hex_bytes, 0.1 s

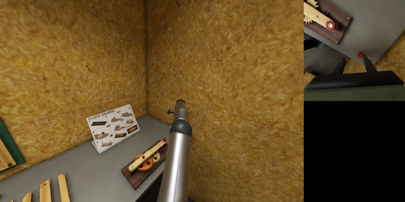R 225 518 733, 0 100 -1, 13 1 99, 54. Base. Camera 671, 0 34 94, 100 0 0

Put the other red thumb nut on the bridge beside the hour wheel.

7308508D68037FF638817800800800
